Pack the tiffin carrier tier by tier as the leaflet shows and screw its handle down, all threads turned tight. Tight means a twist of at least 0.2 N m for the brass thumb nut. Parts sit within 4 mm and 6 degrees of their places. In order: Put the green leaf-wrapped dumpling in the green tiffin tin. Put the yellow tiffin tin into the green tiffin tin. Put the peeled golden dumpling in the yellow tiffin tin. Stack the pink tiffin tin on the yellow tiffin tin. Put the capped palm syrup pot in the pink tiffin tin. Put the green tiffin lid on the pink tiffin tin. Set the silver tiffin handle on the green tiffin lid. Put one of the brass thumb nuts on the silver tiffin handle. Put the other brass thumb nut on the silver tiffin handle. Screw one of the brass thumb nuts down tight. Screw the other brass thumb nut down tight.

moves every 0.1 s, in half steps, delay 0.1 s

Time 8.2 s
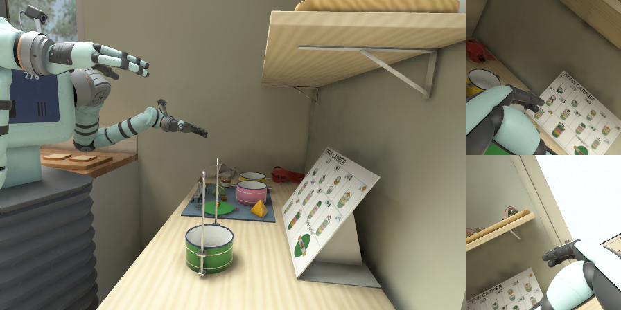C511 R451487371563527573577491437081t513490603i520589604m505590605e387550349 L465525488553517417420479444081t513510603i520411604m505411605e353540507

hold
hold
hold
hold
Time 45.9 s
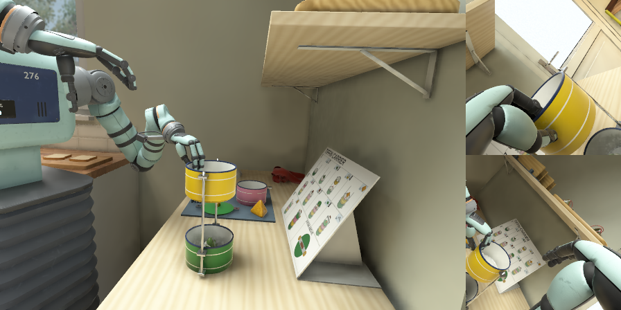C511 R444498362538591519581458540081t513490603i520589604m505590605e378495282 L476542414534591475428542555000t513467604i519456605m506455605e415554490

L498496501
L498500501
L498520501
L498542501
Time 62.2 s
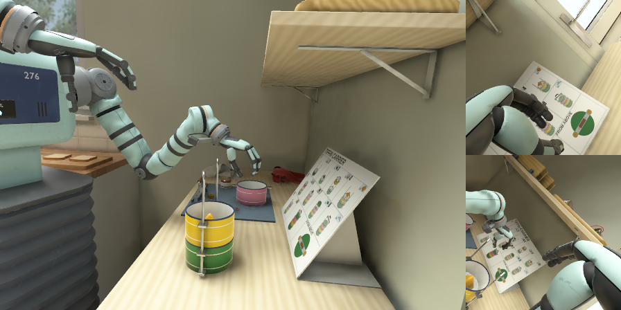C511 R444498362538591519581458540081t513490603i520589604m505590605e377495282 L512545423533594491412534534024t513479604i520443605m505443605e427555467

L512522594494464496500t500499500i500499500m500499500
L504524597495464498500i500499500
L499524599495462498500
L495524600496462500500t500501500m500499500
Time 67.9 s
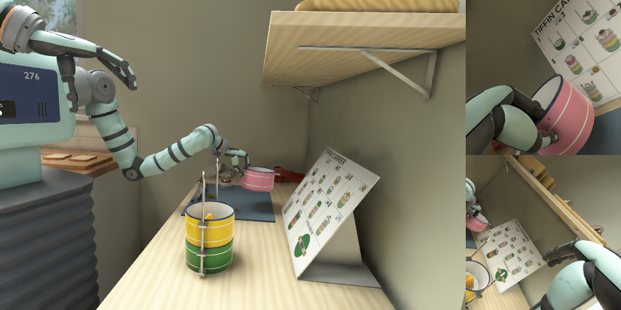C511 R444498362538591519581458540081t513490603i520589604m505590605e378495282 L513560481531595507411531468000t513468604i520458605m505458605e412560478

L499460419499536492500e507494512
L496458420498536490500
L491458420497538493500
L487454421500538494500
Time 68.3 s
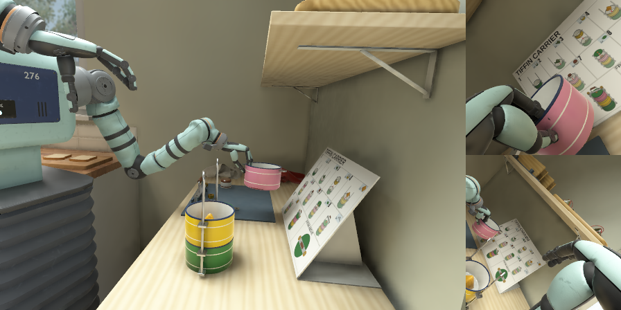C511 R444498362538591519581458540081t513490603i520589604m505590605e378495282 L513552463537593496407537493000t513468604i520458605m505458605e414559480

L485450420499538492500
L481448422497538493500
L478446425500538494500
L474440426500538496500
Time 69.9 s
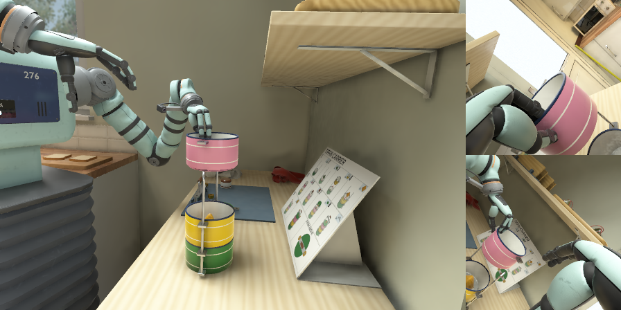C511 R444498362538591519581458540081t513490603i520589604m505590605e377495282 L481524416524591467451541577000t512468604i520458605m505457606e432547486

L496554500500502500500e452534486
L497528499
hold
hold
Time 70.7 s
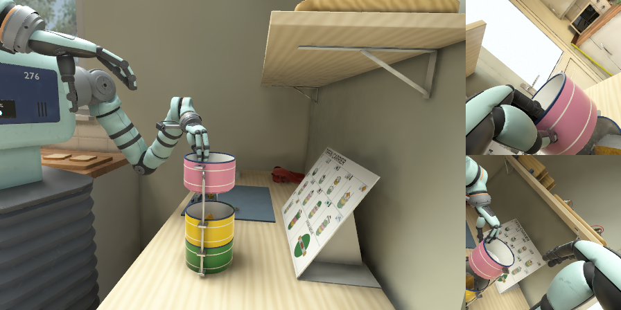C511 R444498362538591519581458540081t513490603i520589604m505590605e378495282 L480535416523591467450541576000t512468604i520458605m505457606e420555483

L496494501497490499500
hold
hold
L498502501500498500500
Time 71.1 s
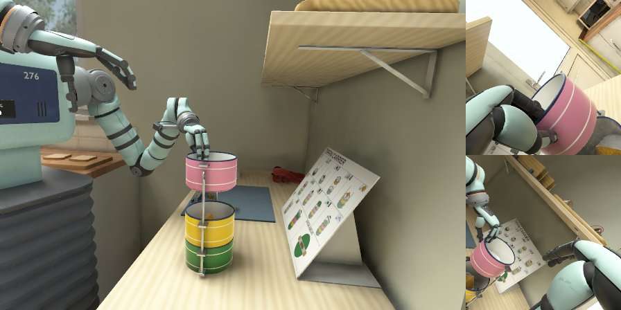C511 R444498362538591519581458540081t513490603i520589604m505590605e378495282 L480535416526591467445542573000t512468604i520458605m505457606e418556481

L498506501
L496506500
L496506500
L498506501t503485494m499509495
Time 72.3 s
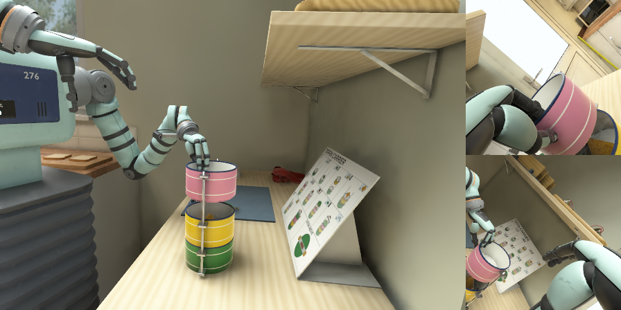C511 R444498362538591519581458540081t513490603i520589604m505590605e378495282 L480541416525591467445542572000t512468604i520458605m504457606e413559479

L498516501
L498532501501502497500
L496532501
L496524501
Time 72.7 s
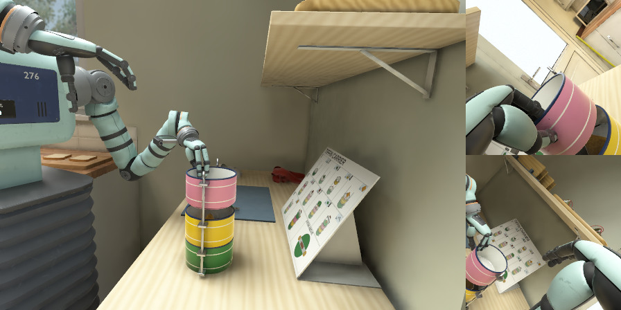C511 R444498362538591519581458540081t513490603i520589604m505590605e378495282 L480546416526591468446541573000t512468604i520458605m504457606e410560479

L496516501
L498510501
L498510501e490504491
L498508501e490504491
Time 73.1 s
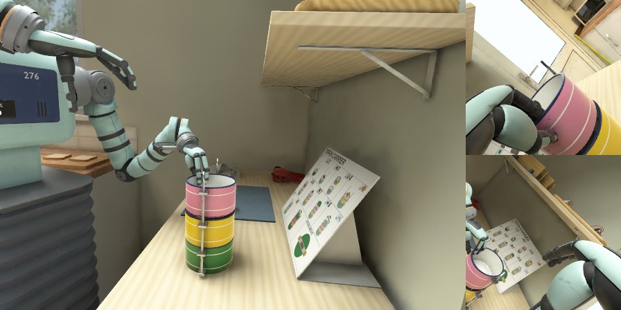C511 R444498362538591519581458540081t513490603i520589604m505590605e378495282 L480551416526591468446541573000t512468604i520458605m504457606e406561479

L498504501
hold
hold
L498498501500500500500t502489496i499504498m500507496
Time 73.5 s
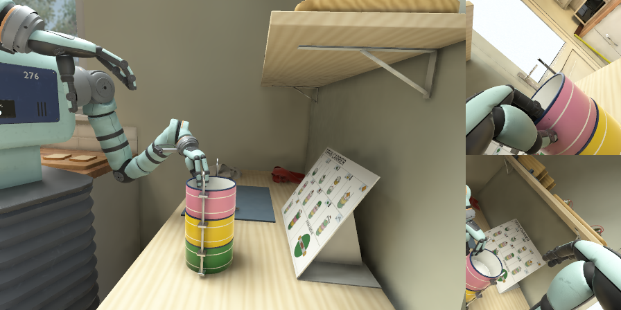C511 R444498362538591519581458540081t513490603i520589604m505590605e377495282 L480552416526591468446542573000t512467604i520458605m504457606e405562478

Lt501496499i500501500m500502499
Lt500501500i500499500m500499500
Lt500502500i500499500m500499500
Lt500502500i500499500m500498500
Lt500502500i500498500m500498500
Lt500506500i500493500m499493500
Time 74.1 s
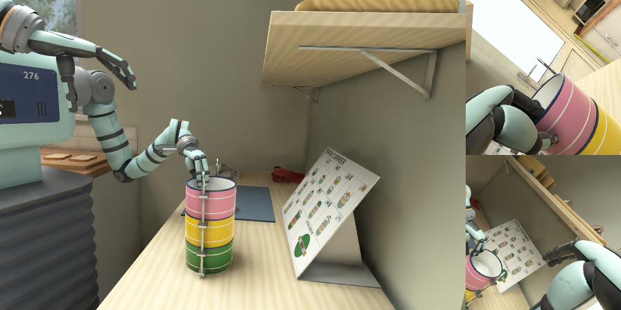C511 R444498362538591519581458540081t513490603i520589604m505590605e378495282 L480552416526591468446541573002t512470604i520456605m505455606e405562478

Lt501507500i500491500m500491499
Lt501505500i500492500
Lt501502500
Lm501499500
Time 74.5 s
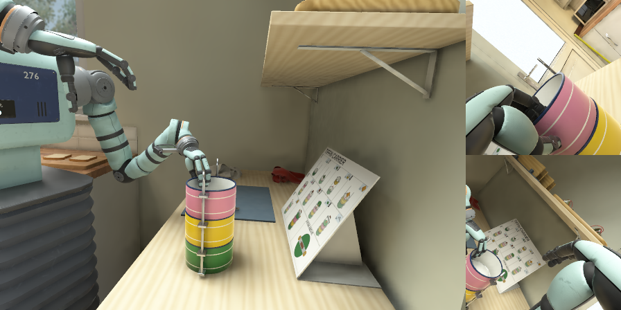C511 R444498362538591519581458540081t513490603i520589604m505590605e378495282 L480552416526591468446541573017t513476604i520448605m504446605e405562478

hold
hold
L498468501
L496438501t500503500i500496500m500497500
L500422511500498500500t500509500i500490500m500491500e554480514
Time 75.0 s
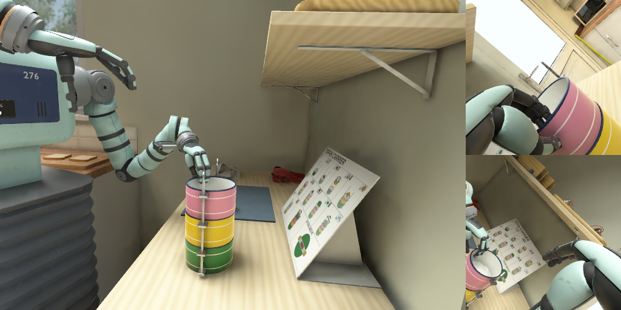C511 R444498362538591519581458540081t513490603i520589604m505590605e378495282 L480548416526591468446541573017t513476604i520446605m505446605e407561478

L501418525499496498500t500514500i500485500m500486500e555474522
L504438556497492497500t500517500i500483500m500483500e524476540
L508464589497488497500t500518500i500482500m500482500e487486552
L508492606497486497500e458496548
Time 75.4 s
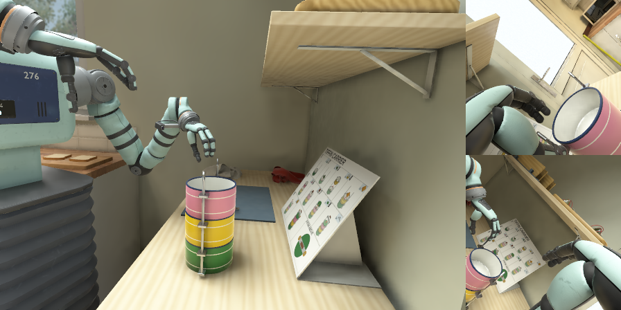C511 R444498362538591519581458540081t513490603i520589604m505590605e378495282 L481533425529590468443543570048t513491604i520430606m505430605e416556484

L509512608497484497500e443504536
L510524605497484497500e440506527
L511530603497484499500e444504521
L513532602498484501500e453502516
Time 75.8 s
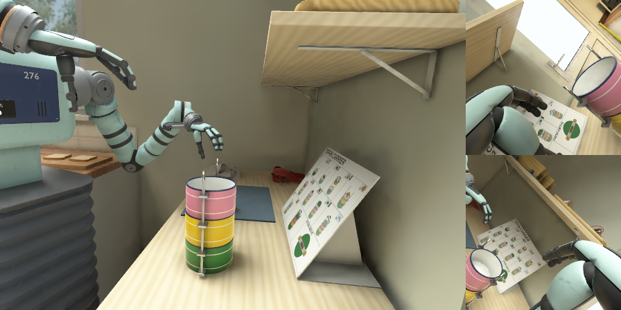C511 R444498362538591519581458540081t513490603i520589604m505590605e377495282 L484536449534589469436546562068t513501604i520420605m505421605e405556493

L514532604499482503500e460500513
L512534605499482503500e466498513
L510536605501482504500e473496512
L510534605501482504500e482494513
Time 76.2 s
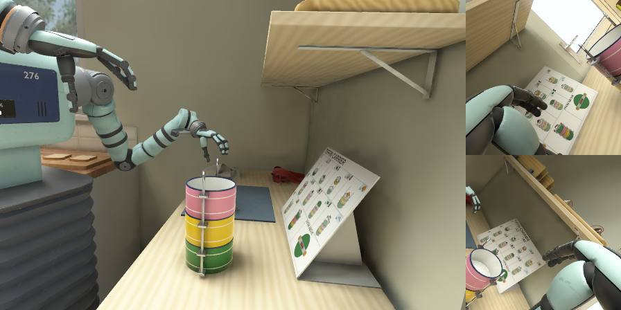C511 R444498362538591519581458540081t513490603i520589604m505590605e377495282 L487544471536589471428546552068t513501604i520420605m505420605e396556497

L509534603502482506500e489494515
L509534603503480507500e494492517
L509532603503480507500e498490518
L509532603503480507500e504486518
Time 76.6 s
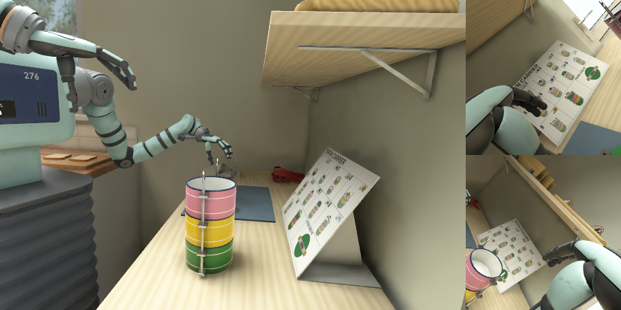C511 R444498362538591519581458540081t513490603i520589604m505590605e378495282 L489551495536591477420542542068t513501604i520420605m505420605e394554500

L507530604505480509500e510484520
L507530604506480511500e515482522
L507530604507480512500e520480525
L505528605507480512500e522478524
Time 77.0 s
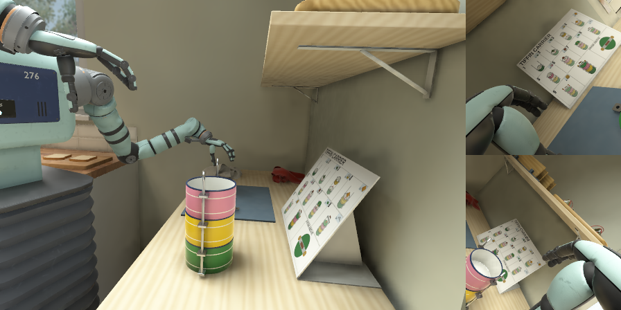C511 R444498362538591519581458540081t513490603i520589604m505590605e377495282 L492558518532593483412536531068t513501604i520420605m505420605e396551505

L505530603509480512500
L504532601509480514500
L502532596510480515500
L498534574509484514500
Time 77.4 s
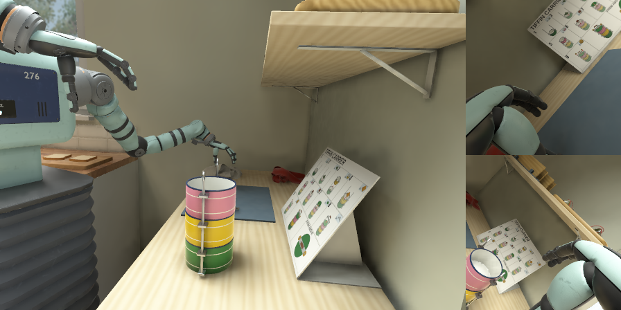C511 R444498362538591519581458540081t513490603i520589604m505590605e378495282 L493565541524597492405525520068t513501604i520420605m505420605e402545511

L497532548507488508500
L496520523506494504500
L496506506
hold
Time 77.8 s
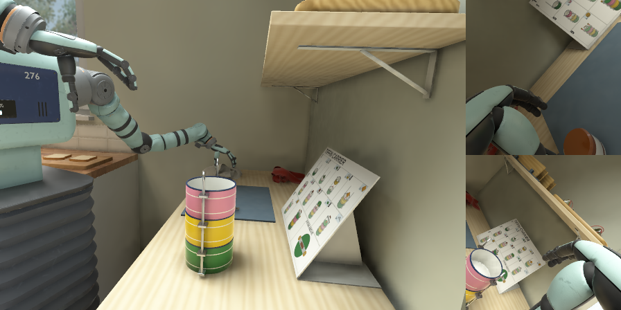C511 R444498362538591519581458540081t513490603i520589604m505590605e377495282 L493571550519598496403520515068t513501604i520420605m505420605e406541513

hold
L499518498
L504540499
L507552497
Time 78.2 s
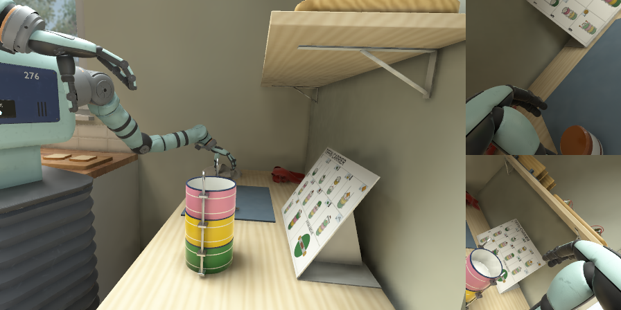C511 R444498362538591519581458540081t513490603i520589604m505590605e377495282 L493575550519598497403519515068t513501604i520420605m505420605e406542513

L507552497
L503544497
L499534496
L497526499
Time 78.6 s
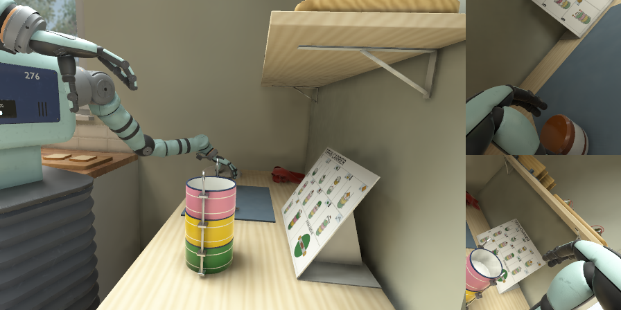C511 R444498362538591519581458540081t513490603i520589604m505590605e377495282 L495586549519598497403519514068t513501604i520420605m505420605e409543510

L497520499
L497510499
hold
hold
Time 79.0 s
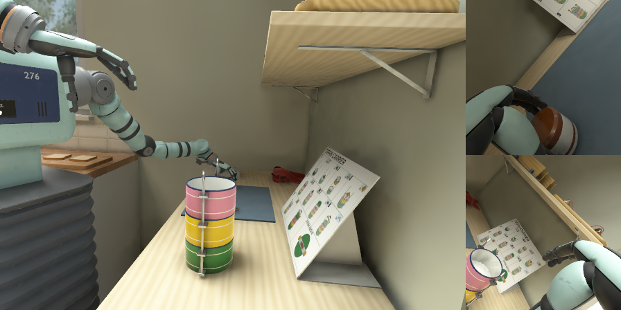C511 R444498362538591519581458540081t513490603i520589604m505590605e377495282 L495590549519598497403519515068t513501604i520420605m505420605e411544509

Lt500496500i500502500m500503500
Lt500490500i500508500m500508500
Lt500487500i500512500m500512500
Lt500494500i500511500m500511500
Lt500499500i500504500m500505500
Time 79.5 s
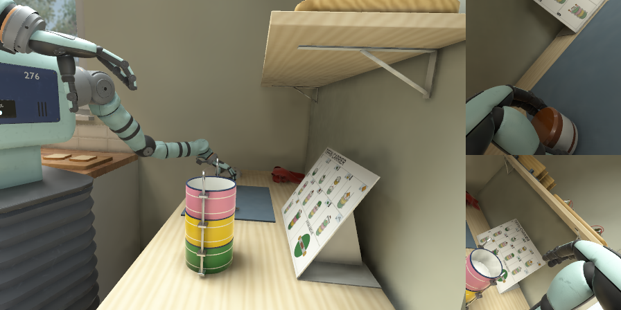C511 R444498362538591519581458540081t513490603i520589604m505590605e377495282 L495590549519598497403519514050t513492604i520429605m505429605e411544509

Lt500499500i499500500m500501500
Lt500491500i499501500m500502500
Lt501484499i499505500m500505499
L497494499t501481498i499508499m500507498
L497476499t501483498m500508498
L497458499i499510499m500509498e494500502
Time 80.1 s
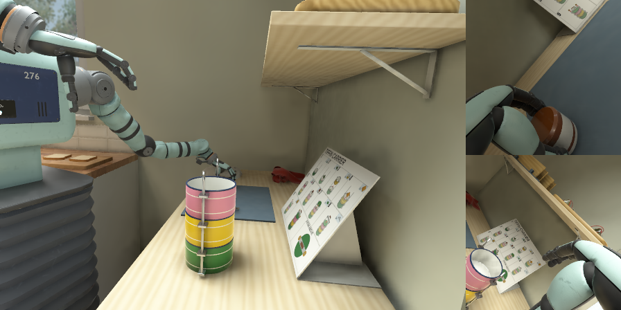C511 R444498362538591519581458540081t513490603i520589604m505590605e377495282 L495590549519598497403519514047t513490605i520431606m505430605e411544509

L497452499t500483497i500509499
L497454499
L497468499
hold
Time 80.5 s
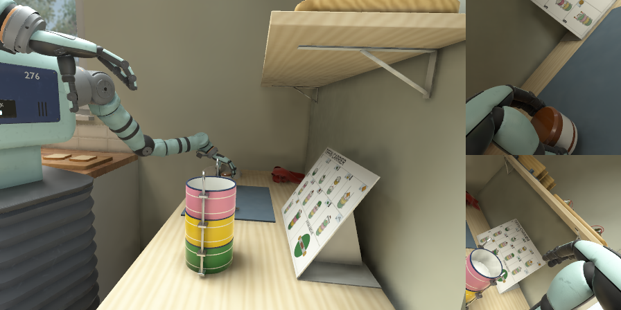C511 R444498362538591519581458540081t513490603i520589604m505590605e377495282 L495581549519598497403519514046t513490604i521432605m505431605e409543510

hold
hold
L496470491
L496442478500502500500
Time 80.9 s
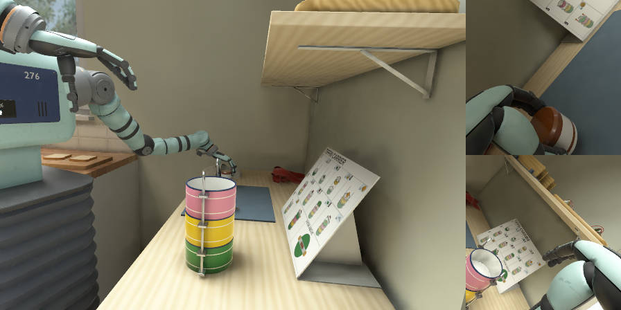C511 R444498362538591519581458540081t513490603i520589604m505590605e377495282 L495580549519598497403519514046t512490604i521432605m505431605e409543510

L495424459498504501500
L495418442498506501500t502483498
L497418429498508501500
L496424420496508501500e489500504
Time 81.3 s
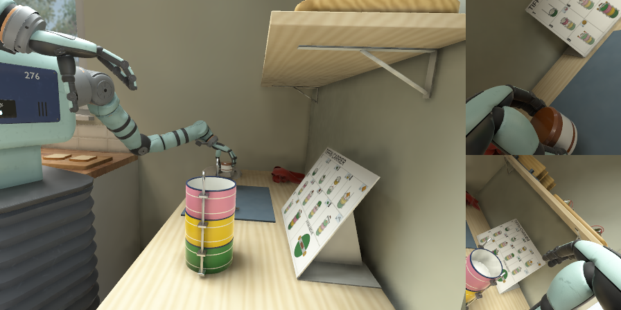C511 R444498362538591519581458540081t513490603i520589604m505590605e377495282 L495566541518598497403519517046t512490604i521432605m505431605e404543512

L495428414496508501500
L495432412496508501500
L494436410496508500500
L493440408497508499500e503490507
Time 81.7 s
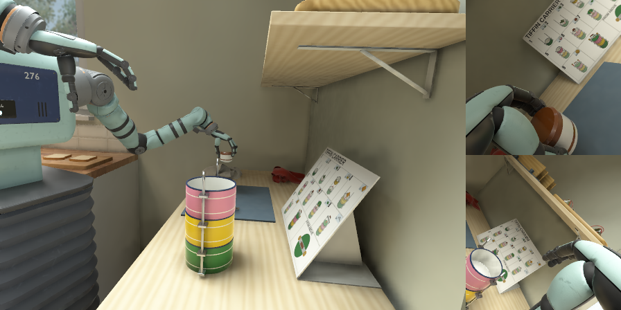C511 R444498362538591519581458540081t513490603i520589604m505590605e378495282 L494551523517598495404518522046t513490604i521432605m505431605e402542514

L493442407498506501500e511488507
L491444403496506501500e516486509
L492448400498508501500e521482509
L492450400498508501500e527480509
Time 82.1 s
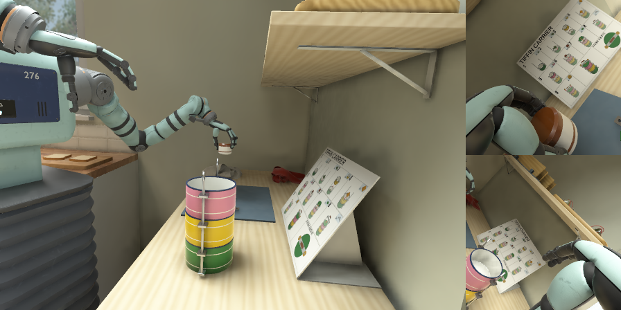C511 R444498362538591519581458540081t513490603i520589604m505590605e378495282 L493539503517598493405518525046t513490604i521432605m505431605e403539516

L492452400497506499500
L492456398497506499500
L491460397498506501500
L491462397498506501500e555470498
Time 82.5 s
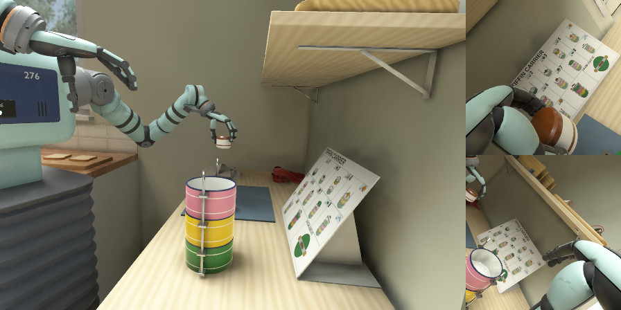C511 R444498362538591519581458540081t513490603i520589604m505590605e378495282 L492530481517598492406518530046t513490604i521432605m505431605e410534518

L491464397499506498500e562472489
L492468394499506498500e565466486
L491472392e571462480
L490476393499504498500e574464470
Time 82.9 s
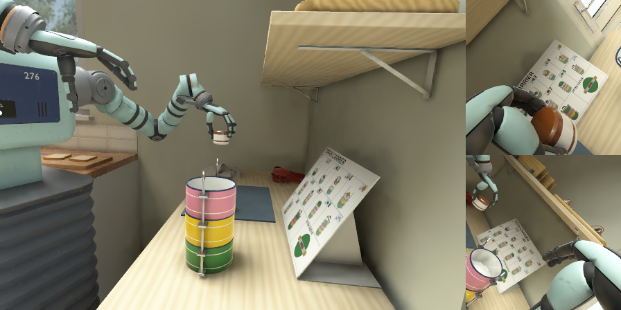C511 R444498362538591519581458540081t513490603i520589604m505590605e378495282 L491523458516598492407518533046t513490604i521432605m505431605e423526516

L491482392499506498500e576470457
L491486390e577478443
L491494392499504498500e572490430
L491502392e565502418
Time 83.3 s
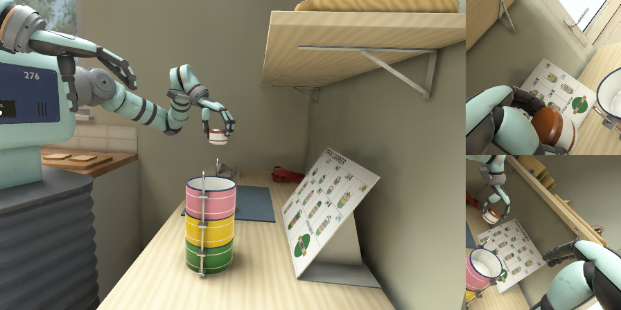C511 R444498362538591518581458540081t513490603i520589604m505590605e378494282 L489520435517598492408519536046t513490604i521432605m505431605e440519507

L492514394500504500500e552514412
L492530400502504499500
L492550417t502482498i498508500
L493566436499502498500
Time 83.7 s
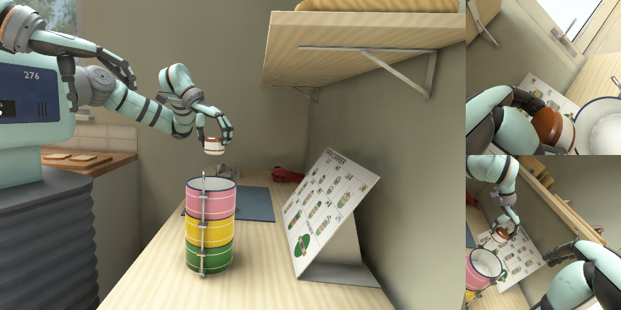C511 R444498362538591519581458540081t513490603i520589604m505590605e378494282 L488525412517598493409518538046t513490604i521432605m505431605e451522489

L495570465
L496566489499502498500
L497562499
L498556501
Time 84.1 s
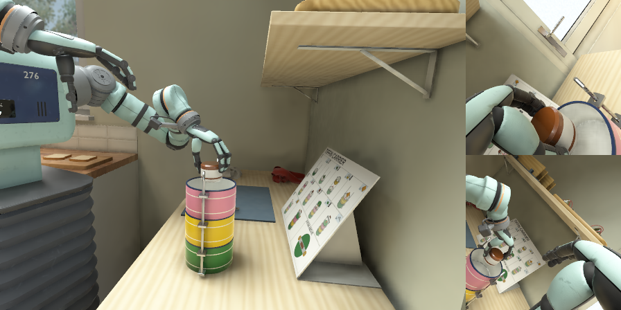C511 R444498362538591519581458540081t513490603i520589604m505590605e377494282 L488540403518598493410519539046t514490605i520431606m505431605e448531483

L498548501
L498538501
L498530501
L498522501
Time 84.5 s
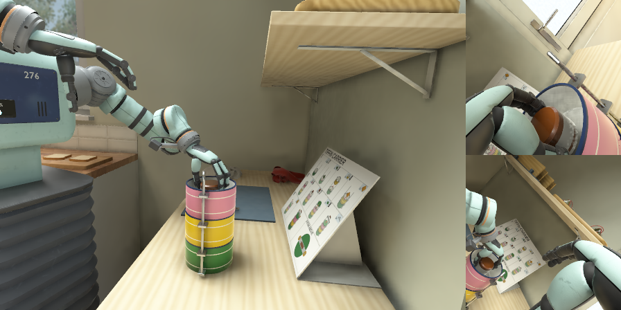C511 R444498362538591519581458540081t513490603i520589604m505590605e377495282 L488551403518598493410519539046t514490605i520431606m505431605e444536485

L496512501
hold
hold
hold
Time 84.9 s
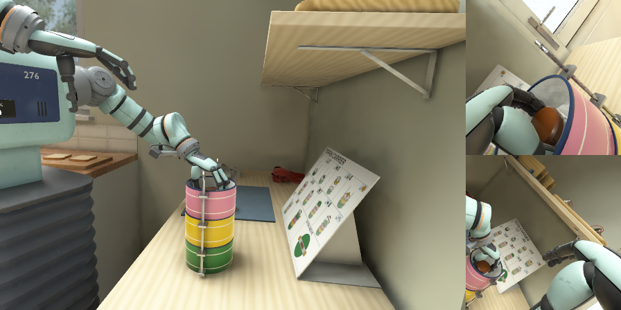C511 R444498362538591519581458540081t513490603i520589604m505590605e377495282 L488555403518598493410519539046t514490605i520431606m505431605e442537486

L498498501t500483497i499509499
L498500501
L498502501
L498504501t500487498i499506499m500506499
Lt500495500i500502500m500502500
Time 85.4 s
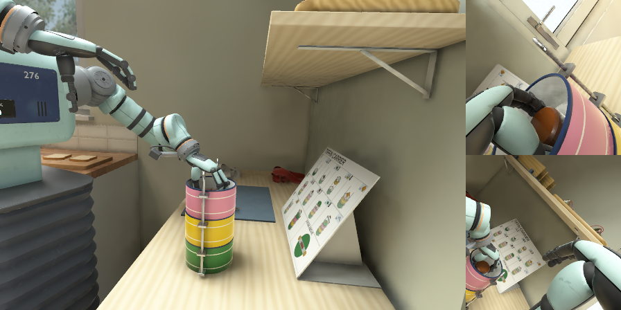C511 R444498362538591519581458540081t513490603i520589604m505590605e377495282 L488556403518598493410519539046t513490605i520432606m505431605e442537486

Lt501500500i500499500m500499500
Lt501501500i500498500m500499500
Lt500502500i500498500m500498500
Lt500502500i500498500m500498500
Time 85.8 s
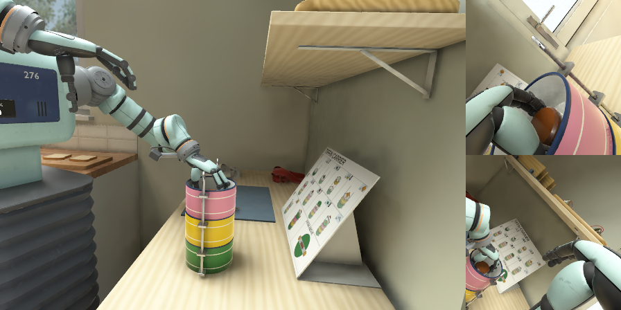C511 R444498362538591519581458540081t513490603i520589604m505590605e377495282 L488556403518598493410519539050t514492605i520430606m505430605e442537486

Lt500506500i500495500m500494500
Li500495500m500494500
Lt499504500m500496500
hold
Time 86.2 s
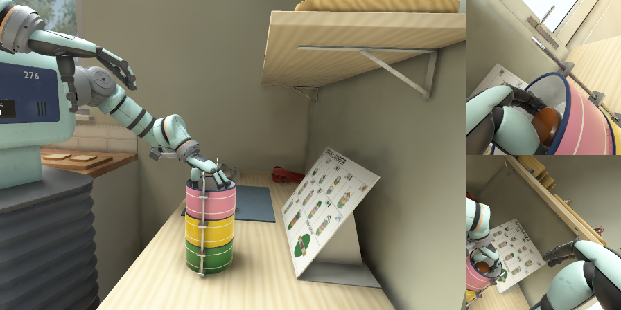C511 R444498362538591519581458540081t513490603i520589604m505590605e377495282 L488556403518598493410519539060t513497605i520425606m505424605e442537486

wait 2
L498470501
L498442501t500497500i500501500m500503500
L497428499t500492500i500507500m500508500
L498422505500498500500t500488500i500511500m500512500
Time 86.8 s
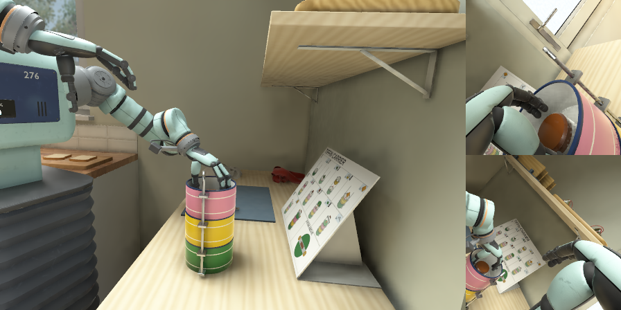C511 R444498362538591519581458540081t513490603i520589604m505590605e377495282 L488550403518598493410519539061t513498605i520424606m505424605e444536485

L497420527498494494500t500489500i500510500m500511500
L499424554496490489500t500496500i500504500m500505500
L501444581493484488500t500497500i500504500m500503500
L503468599491480488500t500501500i500502500
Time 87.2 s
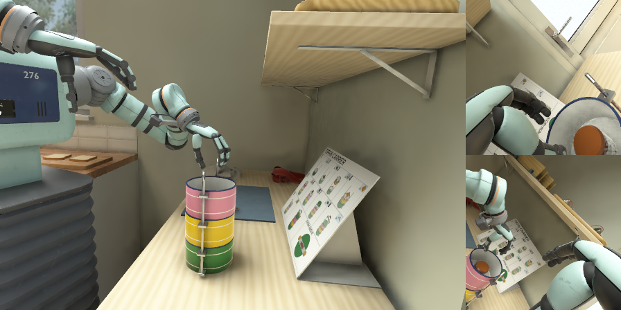C511 R444498362538591519581458540081t513490603i520589604m505590605e377495282 L488534409522597492409524535039t513486605i520435606m505436605e447530488

L504490607492478490500t500496499i500504499m500503499
L506506607493476492500t500499500i500501500m500501500
L507520604492474497500t500496500i500503500m500502500
L507532602494474502500t500499500i500499500m500499500
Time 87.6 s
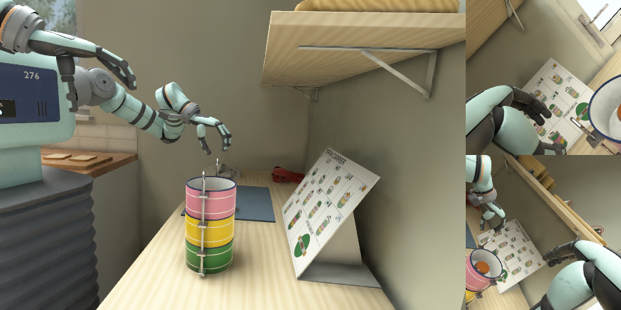C511 R444498362538591519581458540081t513490603i520589604m505590605e377495282 L490531432531594489407532518034t513485604i520438605m505438605e435527506

L507542598496472506500
L506550594497472510500i500499500
L503556588499472515500
L500562585500470517500
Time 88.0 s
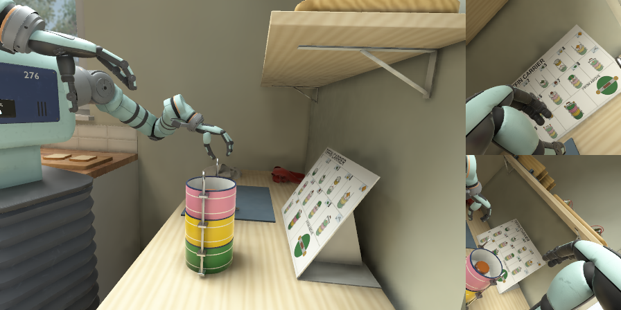C511 R444498362538591519581458540081t513490603i520589604m505590605e377495282 L491540453529595491404529498034t513483604i520437605m505437605e419527518

L498570580501470519500
L496574574502472523500
L493578567505474524500
L490576559505476524500e490506502
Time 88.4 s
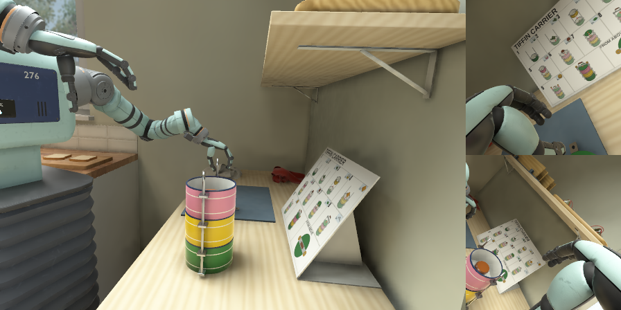C511 R444498362538591519581458540081t513490603i520589604m505590605e377495282 L491555471515599495404514477034t513484604i520437605m505437605e411529521

L490566542505482519500
L491548527505488513500
L494524513
L496506501501498502500
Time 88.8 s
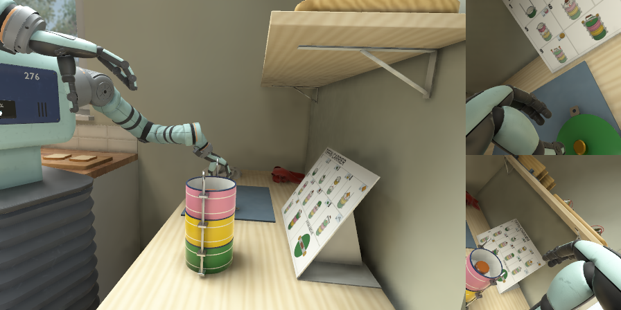C511 R444498362538591519581458540081t513490603i520589604m505590605e378495282 L489570481501600500407501464034t513484604i520437605m505437605e409531521

hold
hold
L498496501
hold
L497508499
